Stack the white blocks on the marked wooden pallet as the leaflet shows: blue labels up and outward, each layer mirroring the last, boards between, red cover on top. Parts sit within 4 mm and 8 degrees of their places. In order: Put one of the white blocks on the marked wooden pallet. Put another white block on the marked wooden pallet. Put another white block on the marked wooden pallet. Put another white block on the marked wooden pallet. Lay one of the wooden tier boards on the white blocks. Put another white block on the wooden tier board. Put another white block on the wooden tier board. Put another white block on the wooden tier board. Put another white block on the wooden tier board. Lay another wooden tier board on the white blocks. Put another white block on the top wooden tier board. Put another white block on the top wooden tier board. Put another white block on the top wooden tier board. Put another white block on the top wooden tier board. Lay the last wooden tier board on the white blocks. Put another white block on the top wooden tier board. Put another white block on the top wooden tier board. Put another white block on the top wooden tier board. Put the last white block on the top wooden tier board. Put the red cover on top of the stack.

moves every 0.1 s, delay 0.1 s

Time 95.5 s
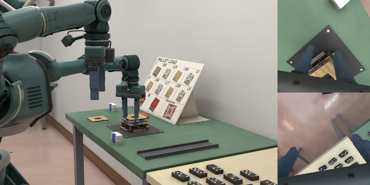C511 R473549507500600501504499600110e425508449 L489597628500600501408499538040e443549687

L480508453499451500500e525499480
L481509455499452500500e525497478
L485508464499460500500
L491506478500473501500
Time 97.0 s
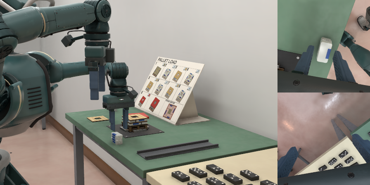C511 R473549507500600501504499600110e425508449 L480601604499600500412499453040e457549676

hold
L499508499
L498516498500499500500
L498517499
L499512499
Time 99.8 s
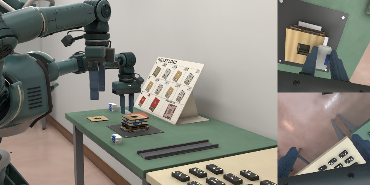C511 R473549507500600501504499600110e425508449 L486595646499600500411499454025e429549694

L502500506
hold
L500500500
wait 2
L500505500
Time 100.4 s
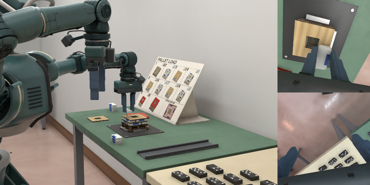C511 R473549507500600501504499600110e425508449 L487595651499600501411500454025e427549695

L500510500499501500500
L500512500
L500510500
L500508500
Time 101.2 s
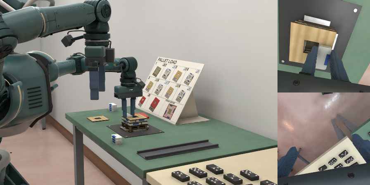C511 R473549507500600501504499600110e425508449 L487601651500600500411500455025e427550695

L500501500500500501515
hold
hold
hold
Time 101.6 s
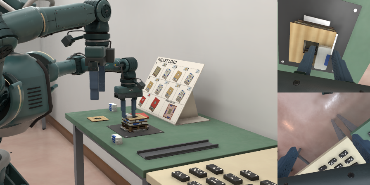C511 R473549507500600501504499600110e425508449 L487601651499600500411499455040e427550695

L500497500
L500491500
L499486497
L499484493
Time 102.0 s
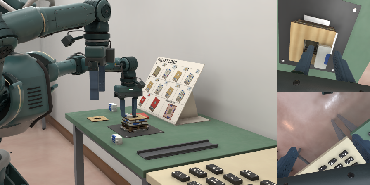C511 R473549507500600501504499600110e425508449 L487599651499600500411499455040e427550695

L497486481500499500500
L494490465
L491495453
L490500446500499500500
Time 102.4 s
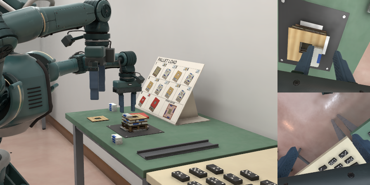C511 R473549507500600501504499600110e425508449 L486594643499600500411499454040e432549693

L490506445e535496479
L490512445500499500500e535497478
L490518448
L491522453499499500500
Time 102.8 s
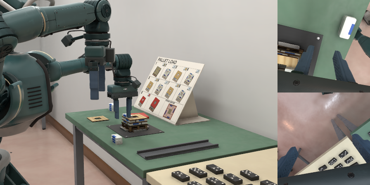C511 R473549507500600501504499600110e425508449 L482596620499600501412500453040e446547685

L493520464499499500500
L495513478
L498506489
L499503496
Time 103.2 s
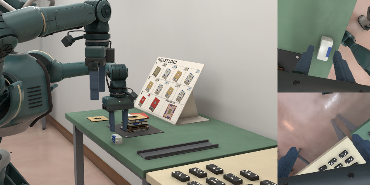C511 R473549507500600501504499600110e425508449 L479603605499600500412499452040e457550676

L500501499
hold
hold
L500507501500502500500
L500514501500503500500
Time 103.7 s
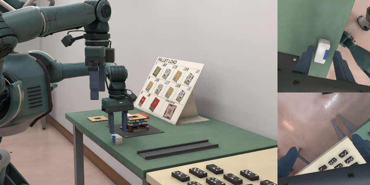C511 R473549507500600501504499600110e425508449 L479604604499600500412499452040e457551675

L500516501500503500500
L500511500500502500500
L500506500
L500502500
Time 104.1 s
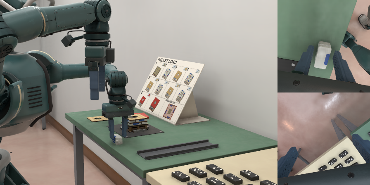C511 R473549507500600501504499600110e425508449 L479609604499600500411499455040e457553676

hold
hold
L500500500500500500476
hold
hold
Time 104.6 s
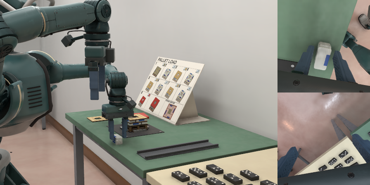C511 R473549507500600501504499600110e425508449 L479610604499600500410499456039e457553676

hold
hold
hold
L500496500
L500491500
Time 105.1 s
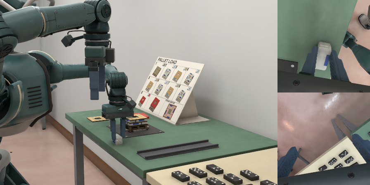C511 R473549507500600501504499600110e425508449 L479610604499600500410499456025e457553676

L501485502500497500500
L502483506500491500500
L506480515500480500500
L511478528500467500500
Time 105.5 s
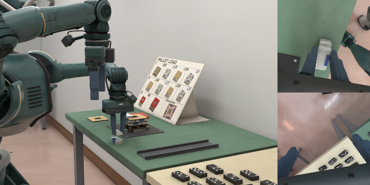C511 R473549507500600501504499600110e425508449 L479605605499600500413499451025e456551676

L516477539500457500500e476488521
L519480545500453500500
L520484548500452500500
L521490551500452501500
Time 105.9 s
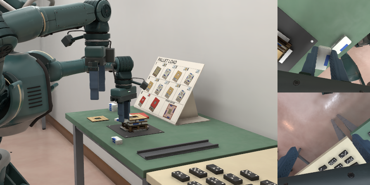C511 R473549507500600501504499600110e425508449 L486595622499600499461499408025e444547686

L521496550501453501500
L520502548501453500500
L516505538501461500500
L510505524501474500500
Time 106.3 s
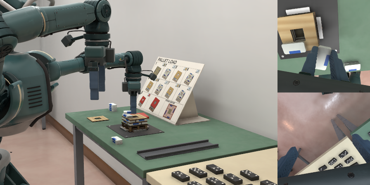C511 R473549507500600501504499600110e425508449 L493594640499600499520500402025e438548690

L505503511501487500500
L502502504501494499500
hold
hold
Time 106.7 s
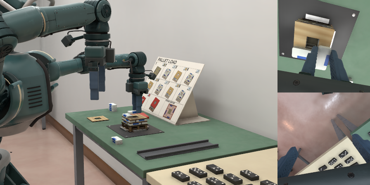C511 R473549507500600501504499600110e425508449 L496595647499600500545501411025e436548691

hold
L501505499
L501511500
L501512500
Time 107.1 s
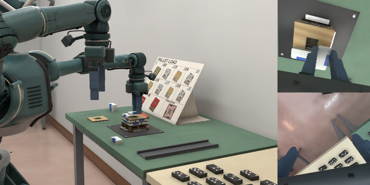C511 R473549507500600501504499600110e425508449 L496597647499600500545501411025e436549691

L500510501
L499507501
L499505501
L500503500
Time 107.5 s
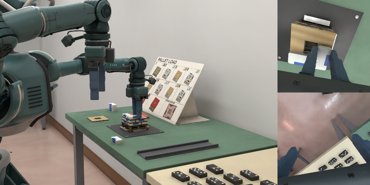C511 R473549507500600501504499600110e425508449 L496600647499600500545501411025e436550691

hold
hold
hold
L500500500500500500515
hold
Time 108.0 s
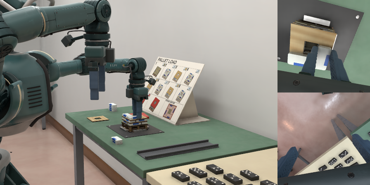C511 R473549507500600501504499600110e425508449 L496601647499600500545501411025e436550691

hold
hold
L500497500
L500491500
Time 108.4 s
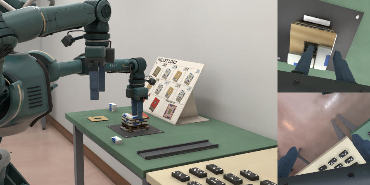C511 R473549507500600501504499600110e425508449 L496601647499600500545501411040e436550691

L499486498499503500500e500492499
L497485493499508500500e503492498
L493487482500519500500
L487492467500533500500
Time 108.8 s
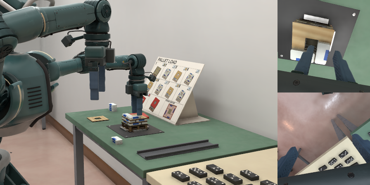C511 R473549507500600501504499600110e425508449 L496596646499600500541500409040e436548691

L482497456500544500500
L479502451500548500500
L478509449500548500500
L479516450500548500500e525502482
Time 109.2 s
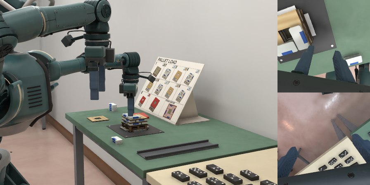C511 R473549507500600501504499600110e425508449 L489594630499600500485500401040e443548687

L480521452500548500500e526504480
L482524456499547500500e525508479
L486521466499540501500e520508481
L491514480500526501500
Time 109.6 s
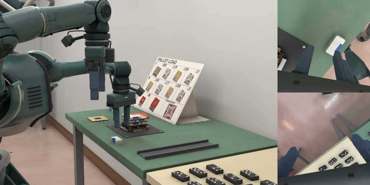C511 R473549507500600501504499600110e425508449 L481602610500600500425500434040e453550679

L496507490500513500500
L498503496499506500500
hold
hold
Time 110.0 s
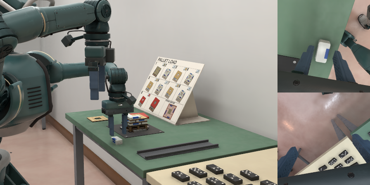C511 R473549507500600501504499600110e425508449 L479606604499600500410499456040e457551675

hold
L500507500500498500500
L500514500500497500500
L500515500500497500500
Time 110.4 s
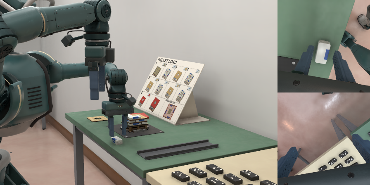C511 R473549507500600501504499600110e425508449 L479608604499600500411499454040e457552676

L501511499
L501505500
L500502500
hold
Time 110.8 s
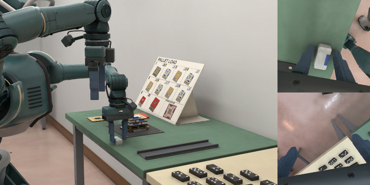C511 R473549507500600501504499600110e425508449 L479612604499600500412499453040e457554675

hold
L500500500500500500476
hold
hold
hold
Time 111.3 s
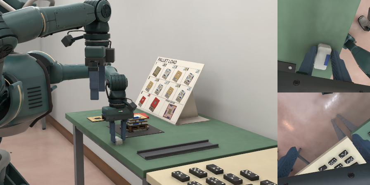C511 R473549507500600501504499600110e425508449 L479612604499600500412499453026e457554676

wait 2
L500499500
L500494500
L500488500500499500500
L501485502500494500500
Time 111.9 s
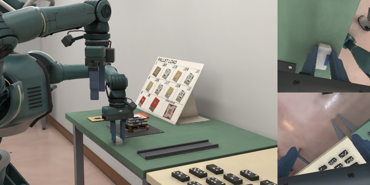C511 R473549507500600501504499600110e425508449 L479611604499600500412499453025e457554676

L503484506500486500500
L506485514500472500500
L509485521501460500500
L510485526501452500500e485492514
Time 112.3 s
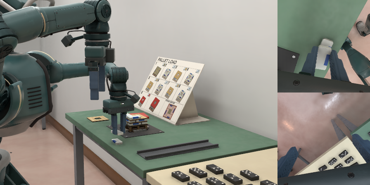C511 R473549507500600501504499600110e425508449 L480605607499600500424499435025e455551677

L511485528500450500500e483490514
L512486529500450500500
L513488530500449500500
L512489529500450500500
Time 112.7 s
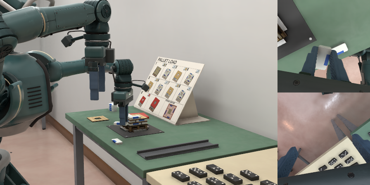C511 R473550507500600501504499600110e425508449 L484599618499600500485500401025e448548684

L512491530500450500500
L513492531500450500500
L513494532501449501500
L513496532501449501500e487497508
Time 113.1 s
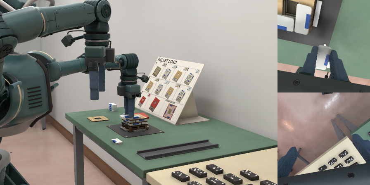C511 R473549507500600501504499600110e425508449 L490595631499600499554500416025e442548688

L513497531500450500500
L513499532500449499500
L513501531501450500500
L513503530501451500500
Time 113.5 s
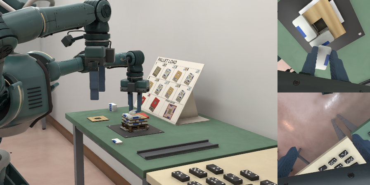C511 R473549507500600501504499600110e425508449 L495594646499600500599501484025e436547691

L512504527500454500500
L508503519500465500500
L504502511500479500500
L502501504501490500500
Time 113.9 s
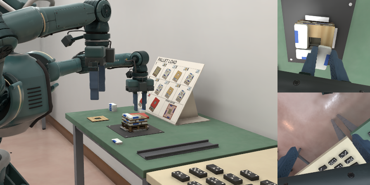C511 R473549507500600501504499600110e425508449 L499595655499600500593501537025e435548692

hold
L500500500
hold
hold
L500505500
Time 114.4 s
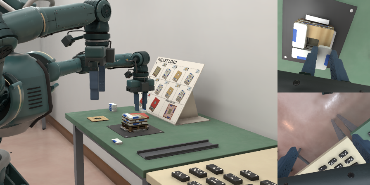C511 R473549507500600501504499600110e425508449 L500595656499600500589501545025e435548692

L501510501
L500512501
L499510500
L498508499
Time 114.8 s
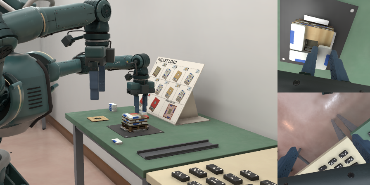C511 R473549507500600501504499600110e425508449 L500598657499600500589501545025e435549692

L499506499e498499501
Le498497501
hold
hold
